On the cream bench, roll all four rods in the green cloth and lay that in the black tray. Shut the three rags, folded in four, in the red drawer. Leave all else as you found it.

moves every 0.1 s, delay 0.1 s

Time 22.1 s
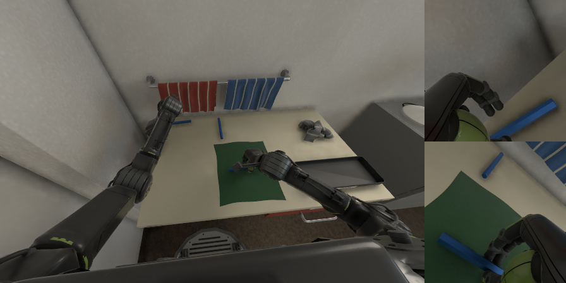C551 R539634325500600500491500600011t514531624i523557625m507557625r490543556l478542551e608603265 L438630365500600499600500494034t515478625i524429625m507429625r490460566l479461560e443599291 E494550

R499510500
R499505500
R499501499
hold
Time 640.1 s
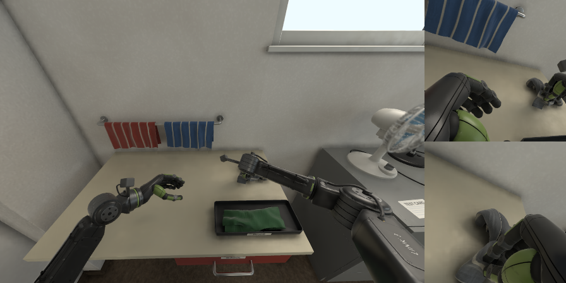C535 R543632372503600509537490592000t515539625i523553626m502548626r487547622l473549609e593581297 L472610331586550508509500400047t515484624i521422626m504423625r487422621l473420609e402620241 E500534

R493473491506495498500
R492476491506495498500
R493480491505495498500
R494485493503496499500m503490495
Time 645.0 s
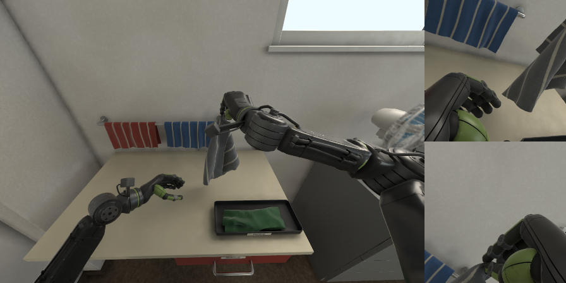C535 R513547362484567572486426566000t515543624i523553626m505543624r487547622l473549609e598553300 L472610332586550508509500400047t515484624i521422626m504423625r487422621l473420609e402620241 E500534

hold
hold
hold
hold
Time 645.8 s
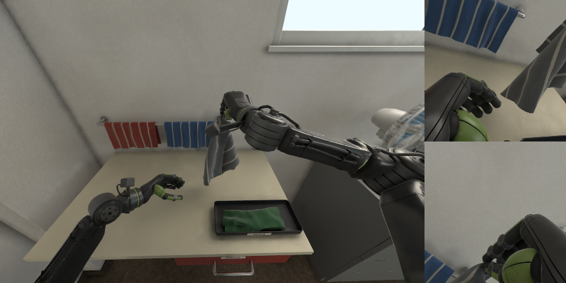C535 R513547362484567572486426566000t515543624i523553626m505543624r487547622l473549609e598553300 L472610332586550508509500400047t515484624i521422626m504423625r487422621l473420609e402620241 E500534

hold
hold
hold
hold
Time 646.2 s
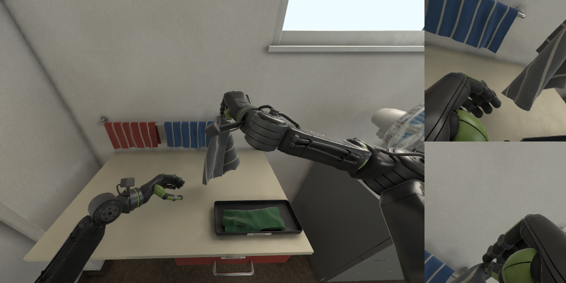C535 R513547362484567572486426566000t515543624i523553626m505543624r487547622l473549609e598553300 L472610332586550508509500400047t515484624i521422626m504423625r487422621l473420609e402620241 E500534

hold
hold
hold
hold
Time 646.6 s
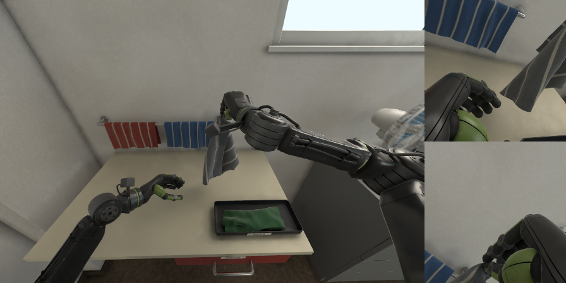C535 R513547362484567572486426566000t515543624i523553626m505543624r487547622l473549609e598553300 L472610332586550508509500400047t515484624i521422626m504423625r487422621l473420609e402620241 E500534

hold
hold
hold
hold
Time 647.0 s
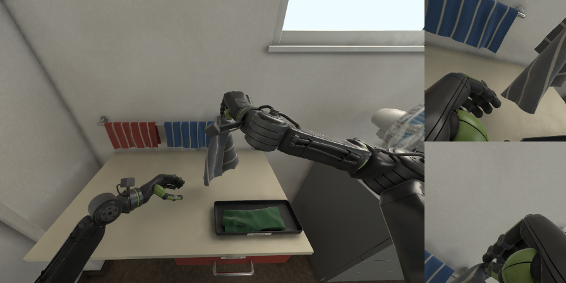C535 R513547362484567572486426566000t515543624i523553626m505543624r487547622l473549609e598553300 L472610332586550508509500400047t515484624i521422626m504423625r487422621l473420609e402620241 E500534

hold
hold
hold
hold
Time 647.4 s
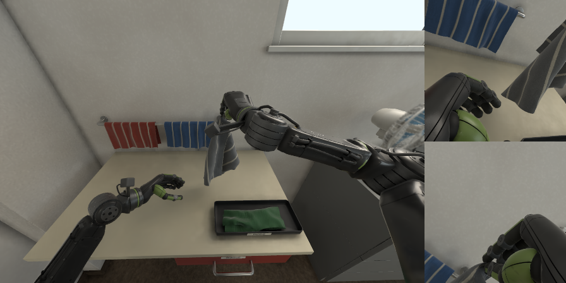C535 R513547362484567572486426566000t515543624i523553626m505543624r487547622l473549609e598553300 L472610332586550508509500400047t515484624i521422626m504423625r487422621l473420609e402620241 E500534

hold
hold
hold
hold
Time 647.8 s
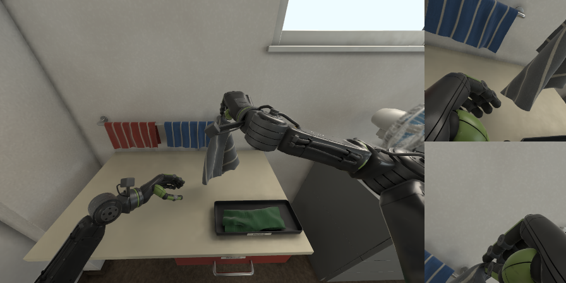C535 R513547362484567572486426566000t515543624i523553626m505543624r487547622l473549609e598553300 L472610332586550508509500400047t515484624i521422626m504423625r487422621l473420609e402620241 E500534

hold
hold
hold
hold
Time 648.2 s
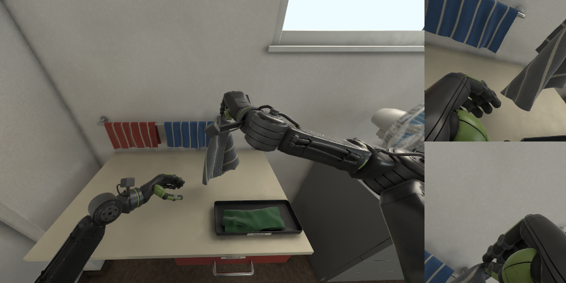C535 R513547362484567572486426566000t515543624i523553626m505543624r487547622l473549609e598553300 L472610332586550508509500400047t515484624i521422626m504423625r487422621l473420609e402620241 E500534

hold
hold
hold
hold
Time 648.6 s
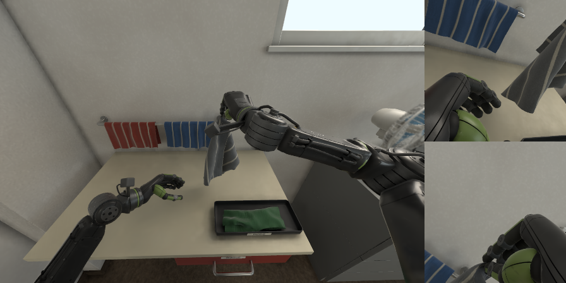C535 R513547362484567572486426566000t515543624i523553626m505543624r487547622l473549609e598553300 L472610332586550508509500400047t515484624i521422626m504423625r487422621l473420609e402620241 E500534

hold
R501499499500498500500 L499498499500499499500
R501499499500496500500 L498498499500498498500
R501499498501494500500 L498498499501496498500
R501498498501492500500 L497498500501495498500
R501498498500490500500 L496497500501495497500
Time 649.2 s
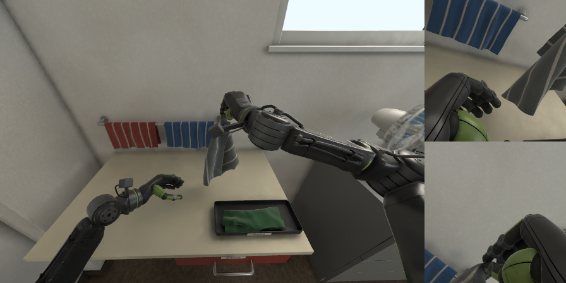C535 R513547362480567572482426565000t515543624i523553626m505543624r487547622l473549609e600554298 L471610332587548511512500401047t515484624i521422626m504423625r487422621l473420609e403620240 E500534

R502499499500488500500 L495497500501495496500
R501500499500487500500 L495498501501494496500
R501500498500487500500 L495497501501494496500
R501499498500488500500 L496497500501494495500
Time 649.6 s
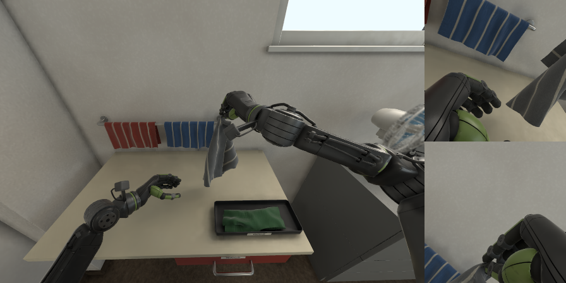C535 R512547361468567567471426561000t515543624i523553626m505543624r487547622l473549609e606555294 L469609333588543519521500402047t515484624i521422626m504423625r487422621l473420609e405622236 E500534

R501499499500488500500 L495497501502494496500
R501499499500488500500e510493491 L495498501502494496500e505502496
R501499499500488500500 L496497501501494496500e513506492
R500499499501488500500 L496498501501494495500
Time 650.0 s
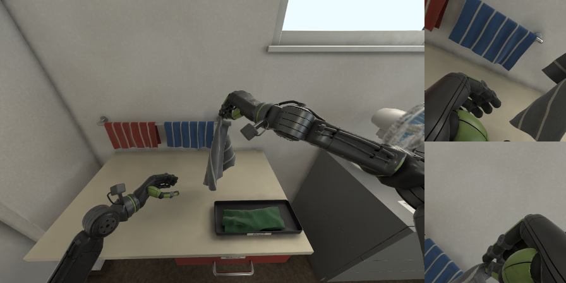C535 R512547361457567560460426554000t515543624i523553626m505543624r487547622l473549609e611554290 L467607334589537528530501404047t515484624i521422626m504423625r487422621l473420609e408624233 E500534

R500499498501487500500 L496497502502494495500
R500500499500487500500 L497498502502494496500
R500499499500488500500 L497497502502495496500
R500499498500490500500e502476494 L498497502501495496500
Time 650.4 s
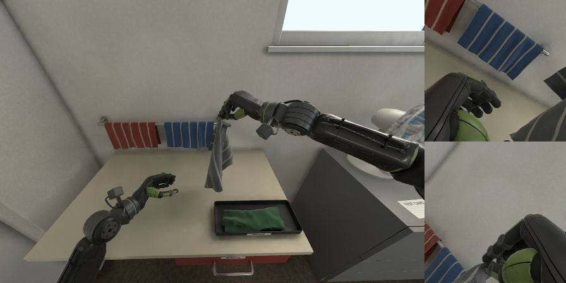C535 R511548361446567551451426545000t515543624i523553626m505543624r487547622l473549609e613549287 L465607335588530536538500408047t515484624i521422626m504423625r487422621l473420609e415628229 E500534

R501498499500493501500 L498498501501496497500
R501499500500494500500 L499498500501497497500
R500499501500492500500e497516506 L499498501501497497500
R499500499499489500500 L499498503502495496500
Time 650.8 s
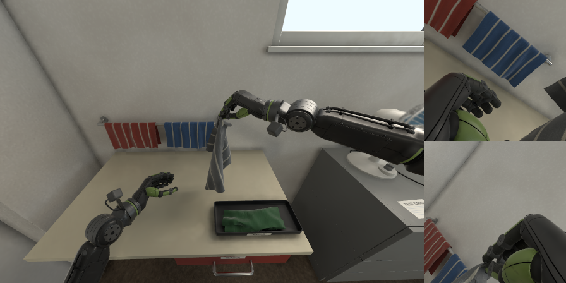C535 R512548361440567544446426539000t515543624i523553626m505543624r487547622l473549609e614542285 L464606337587525542544500410047t515484624i521422626m504423625r487422621l473420609e420629228 E500534

R499499499500488500500 L498497503503494496500
R500499499500488500500 L498497503503495496500
R500499498500487500500 L498497503503495495500e513501496
R499499498501487500500 L498498503502495495500
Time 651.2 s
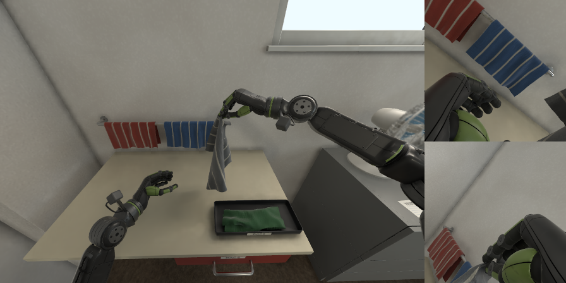C535 R511548360433567533440426530000t515543624i524553626m505543624r487547622l473549609e611554290 L464605338585518550550500414047t515484624i521422626m504423625r487422621l473420609e426631226 E500534

R499500499501488500500 L499498503503495496500e511501497
R499501500500488500500 L498498503503494496500e508502498
R499499499500488500500 L498497503503494495500
R499499499500488500500 L499497504504495495500e511502499
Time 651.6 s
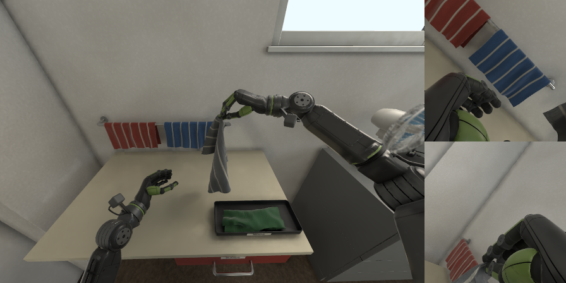C535 R511548360428567520436426517000t514543624i524553626m505543624r487547622l473549609e605561294 L463604341581511557557500418047t515484624i521422626m504423625r487422621l473420609e431632225 E500534

R499499500500489500500 L499497504503496496500e508501500
R499500500500490499500 L499498503503496497500e507501500
R499500499500491499500 L499498503503496497500
R499499499500494500500
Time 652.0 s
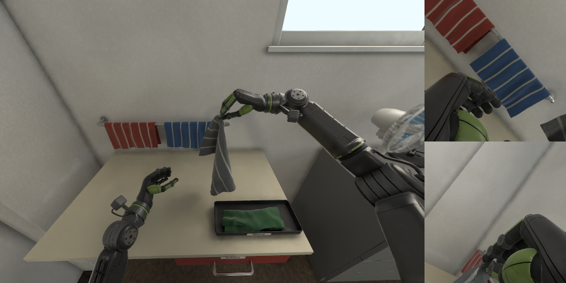C535 R511548360426567507433426506000t514543624i524553626m505543624r487547622l473549609e598562299 L462603343578503563563500422047t515484624i521422626m504423625r487422621l473420609e435633224 E500534

R499499499500496500500 L499498500501499499500
L499498500501499499500
hold
L500499499
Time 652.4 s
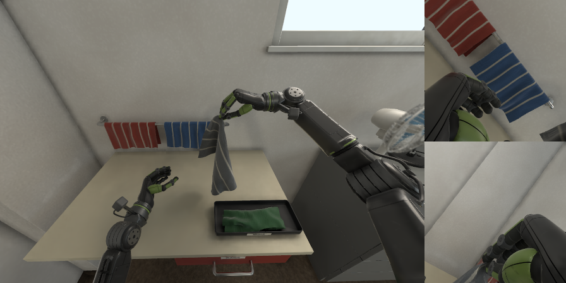C535 R511549359426567502433426502000t514543624i524553626m505543624r487547622l473549609e595562301 L462603344576500565565500424047t515484624i521422626m504423625r487422621l473420609e437633224 E500534

hold
hold
hold
L499499499
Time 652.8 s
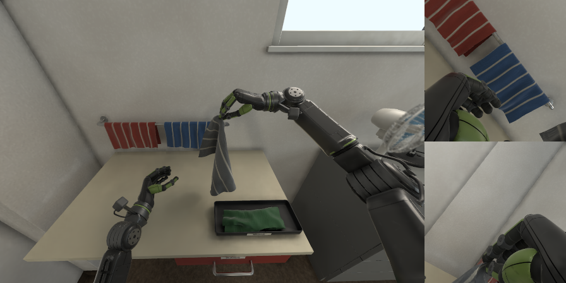C535 R511549359426567502433426502000t514543624i524553626m505543624r487547622l473549609e595562301 L462603344576500565565500424047t515484624i521422626m504423625r487422621l473420609e437633224 E500534

hold
hold
hold
hold
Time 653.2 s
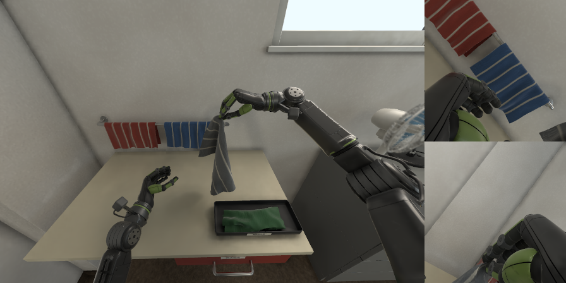C535 R511549359426567502433426502000t514543624i524553626m505543624r487547622l473549609e595562301 L462603344576500565565500424047t515484624i521422626m504423625r487422621l473420609e437633224 E500534

hold
hold
L502498501500501500500e495500504
L504496504500502500500e492499509
